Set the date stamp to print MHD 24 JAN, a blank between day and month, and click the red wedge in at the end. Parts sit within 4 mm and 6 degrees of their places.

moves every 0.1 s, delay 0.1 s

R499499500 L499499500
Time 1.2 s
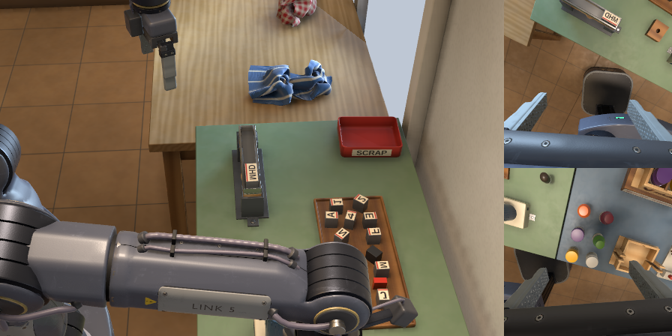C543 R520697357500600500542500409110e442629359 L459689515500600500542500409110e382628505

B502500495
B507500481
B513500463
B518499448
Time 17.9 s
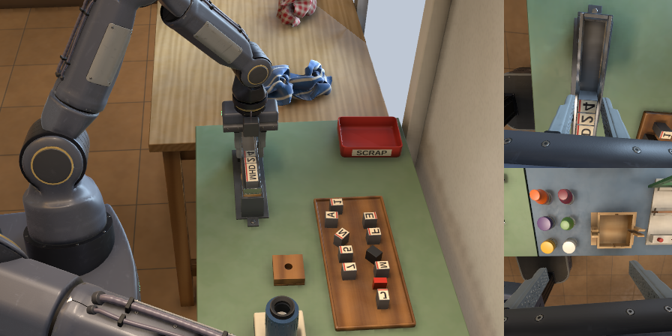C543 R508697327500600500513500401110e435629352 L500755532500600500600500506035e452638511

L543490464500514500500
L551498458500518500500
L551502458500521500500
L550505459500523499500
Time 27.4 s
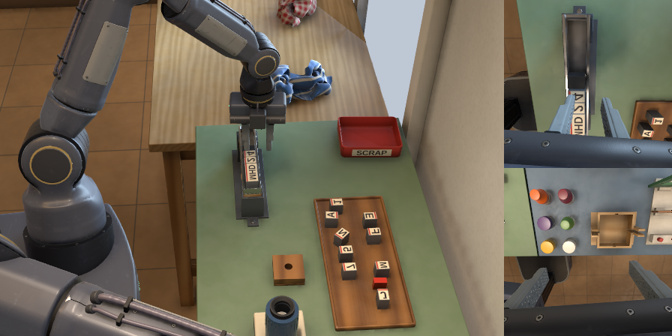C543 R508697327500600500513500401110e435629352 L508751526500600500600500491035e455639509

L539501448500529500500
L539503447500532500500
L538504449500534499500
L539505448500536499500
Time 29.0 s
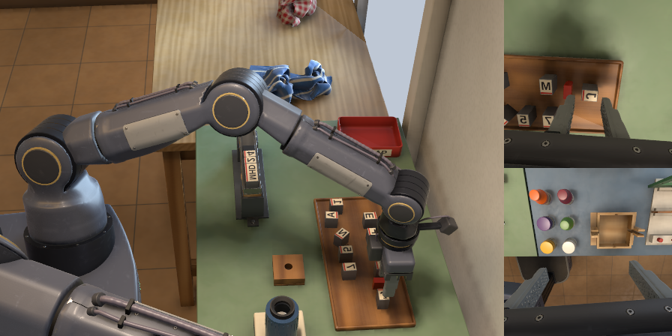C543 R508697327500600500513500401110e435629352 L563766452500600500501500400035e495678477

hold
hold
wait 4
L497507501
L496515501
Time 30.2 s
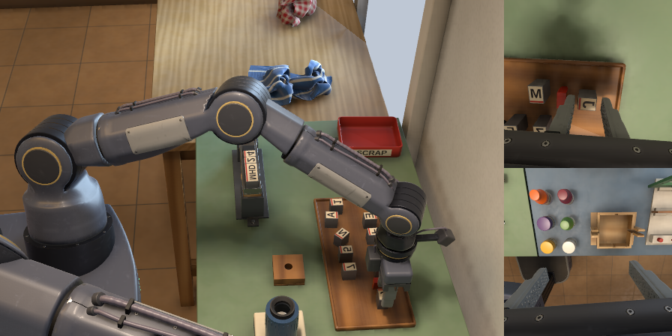C543 R508697327500600500513500401110e435629352 L563774452500600500501500400035e496681476

hold
hold
hold
hold
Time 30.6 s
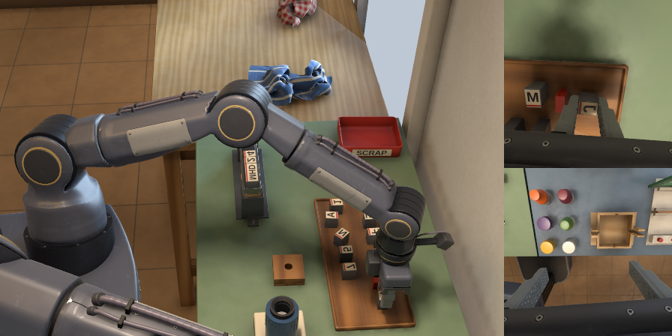C543 R508697327500600500513500401110e435629352 L563775452500600500501500400025e496682476

hold
L499497501
L499486501
L498473502
L492460509500496500500
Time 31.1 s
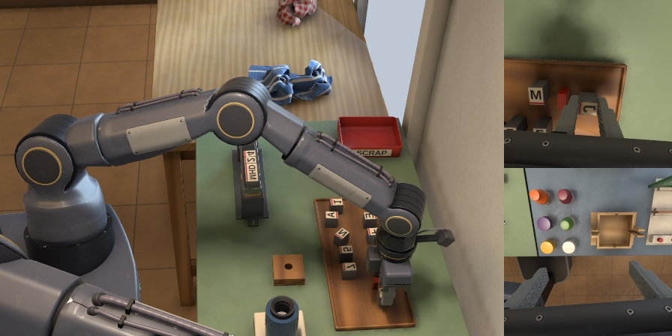C543 R508697327500600500513500401110e435629352 L562770452500600500501500400025e495679477

L484455520500491500500
L475460534500486500500
L468470544500481500500
L464479549500477501500e472463532
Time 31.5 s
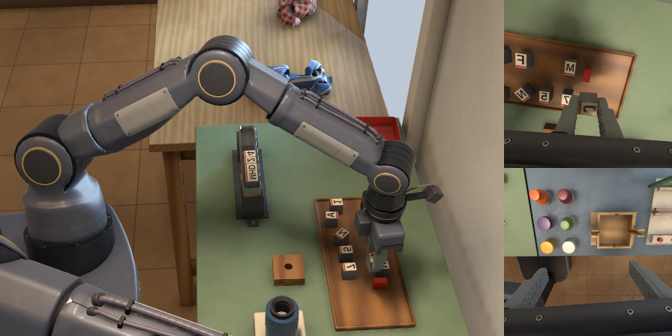C543 R508697327500600500513500401110e435629352 L554754465501600500520500402025e486661486

L462483551500473501500
L462487553500470501500
L462489552500469500500
L461491553500468500500
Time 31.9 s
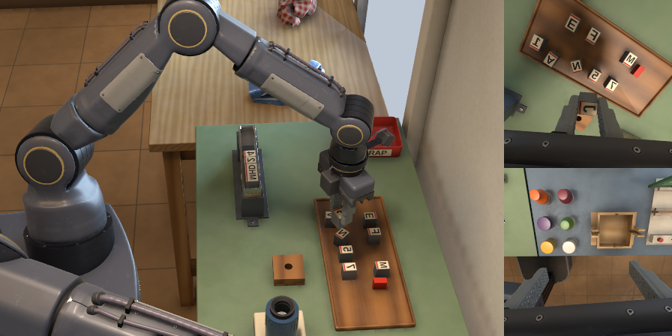C543 R508697327500600500513500401110e435628352 L539748486500600500558500418025e473648497

L461493553500467500500
L461495553500467501500
L462496551500468501500
L462497552500469500500
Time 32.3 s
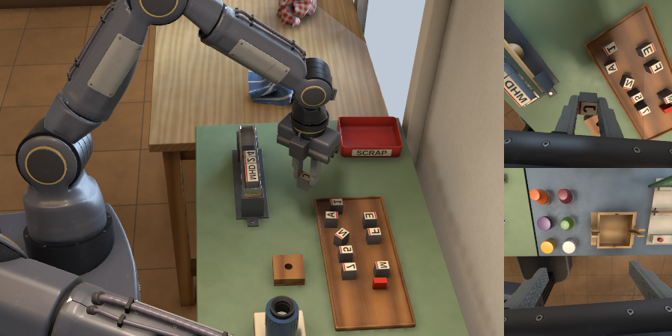C543 R508697327500600500513500401110e435628352 L523746508500600500589500454025e461640505

L462499552500471500500
L462501552500474501500
L463503551501477501500
L466504546501482500500
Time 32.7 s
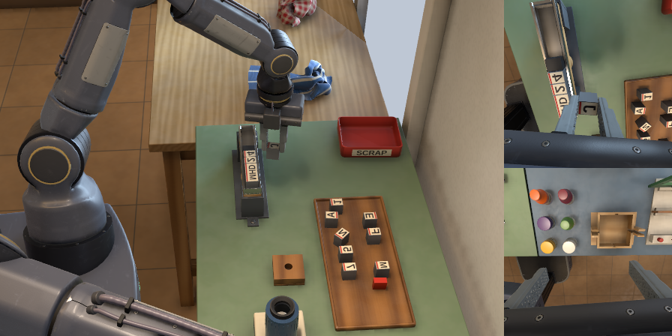C543 R508697327500600500513500401110e435628352 L509747530500600500600500491025e452637511

L470505539500487500500
L479506529500491500500
L486506519500495500500
L493503509
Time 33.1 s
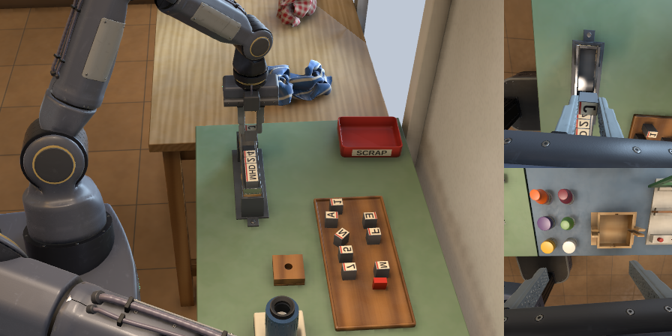C543 R508697327500600500513500401110e435629352 L500749543500600499600500506025e449638515

hold
hold
hold
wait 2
L499500498
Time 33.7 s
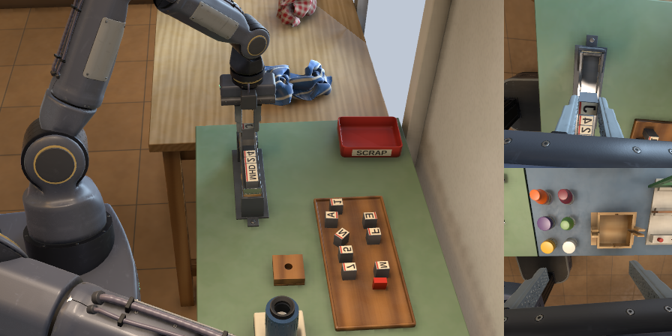C543 R508697327500600500513500401110e435628352 L499749544500600500600500506025e449638515

hold
hold
hold
L500505500
L500511500500499500500
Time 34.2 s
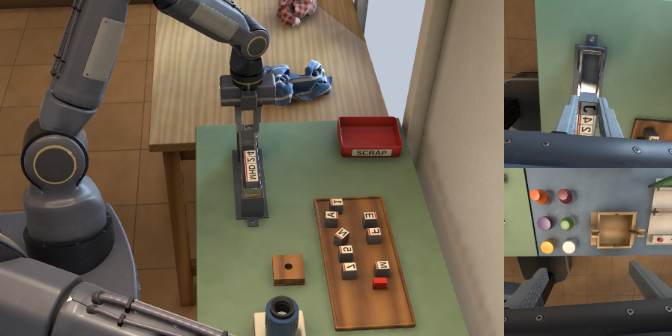C543 R508697327500600500513500401110e435628352 L499750543500600500600500506025e449638515

L500515500
L499514499
L499512499
L499510499
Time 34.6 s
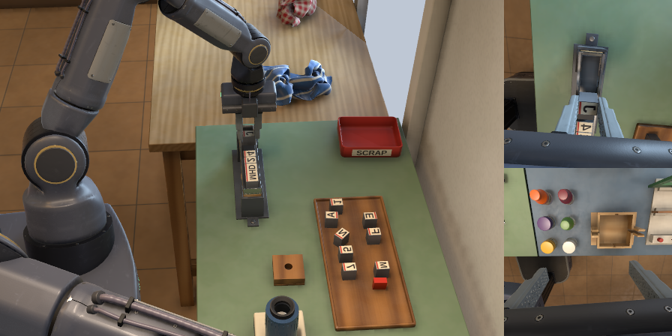C543 R508697327500600500513500401110e435628352 L499756543500600500600500507025e453640516

L499508498
L499506497
hold
hold
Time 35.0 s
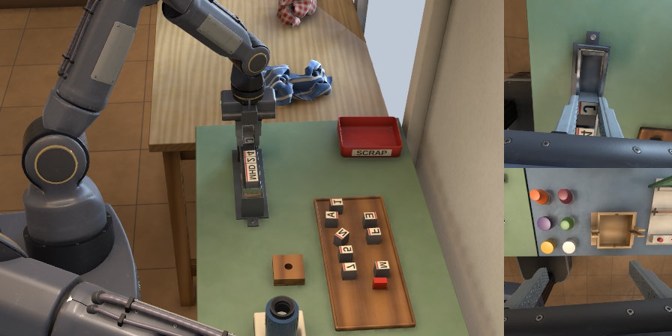C543 R508697327500600500513500401110e435628352 L499759543500600500600500507025e454641517

hold
L499500499500500500513
hold
hold
hold
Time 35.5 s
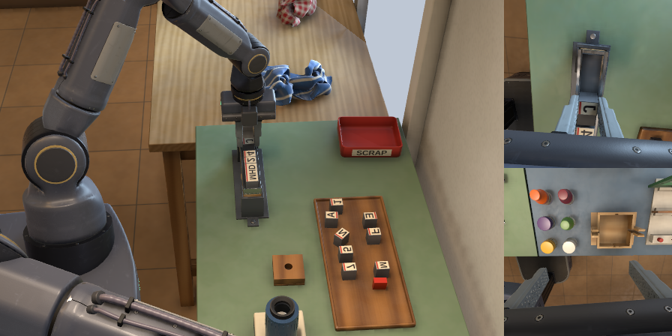C543 R508697327500600500513500401110e435629352 L499759542500600500600500507025e454641517

hold
hold
L499498500
L499488500
L502478498
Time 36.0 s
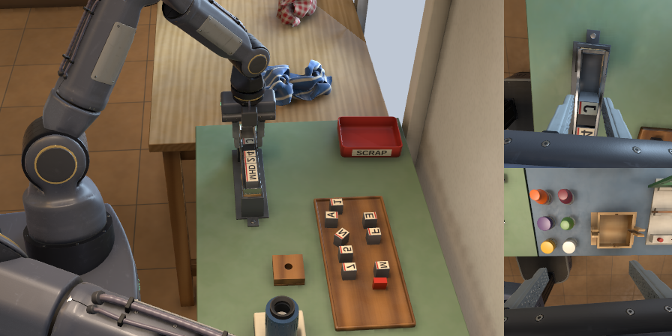C543 R508697327500600500513500401110e435629352 L499758542500600500600500507038e453641516

L517478485500501500500
L533486470500502500500
L543497460500504500500
L545503458500504500500
